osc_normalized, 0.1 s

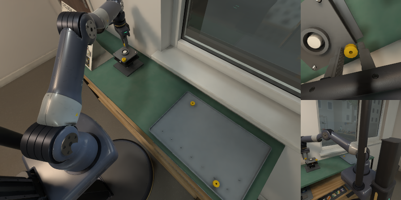R 611 375 125, 0 -1 -100, 23 97 -1, 30. Base. Camera 207 -304 691, 32 40 -86, 70 -71 -7

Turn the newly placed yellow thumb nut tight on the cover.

[0.000, -0.001, 0.000, 0.011, 0.000, -0.327, 0.66, 0.000, 0.000, 0.000]
